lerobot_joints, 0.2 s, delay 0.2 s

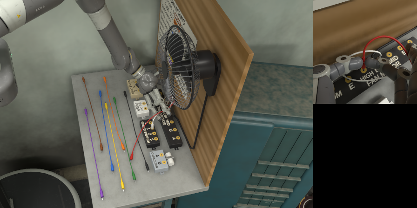R joints -27 76 -16 87 87 -36 82, 755 1 77, 60 -50 -63, -64 -77 0, 3, tips 0 -16 159, 30 93 177, 0 10 161, -30 93 177. Torso joints 958. Base. Camera 222 -960 1211, 30 61 -73, 93 -37 7
{"j1.pos": -27.0, "j2.pos": 76.0, "j3.pos": -15.8, "j4.pos": 87.1, "j5.pos": 87.3, "j6.pos": -35.9, "j7.pos": 82.2, "grip.pos": 2, "thumb_x.pos": 0.0, "thumb_y.pos": -16.3, "thumb_z.pos": 158.7, "index_x.pos": 30.3, "index_y.pos": 93.1, "index_z.pos": 177.0, "middle_x.pos": 0.0, "middle_y.pos": 9.7, "middle_z.pos": 161.0, "ring_x.pos": -30.3, "ring_y.pos": 93.2, "ring_z.pos": 176.7, "t1.pos": 958.5, "forward.pos": 0.0, "left.pos": 0.0, "turn_left.pos": 0.0}

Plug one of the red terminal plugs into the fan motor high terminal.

{"j1.pos": -26.7, "j2.pos": 76.9, "j3.pos": -15.3, "j4.pos": 85.4, "j5.pos": 90.6, "j6.pos": -36.3, "j7.pos": 77.9, "grip.pos": 0, "thumb_x.pos": 0.0, "thumb_y.pos": -7.4, "thumb_z.pos": 153.9, "index_x.pos": 30.3, "index_y.pos": 93.2, "index_z.pos": 177.0, "middle_x.pos": 0.0, "middle_y.pos": -3.2, "middle_z.pos": 153.9, "ring_x.pos": -30.3, "ring_y.pos": 93.4, "ring_z.pos": 177.2, "t1.pos": 958.4, "forward.pos": 0.0, "left.pos": 0.0, "turn_left.pos": 0.0}
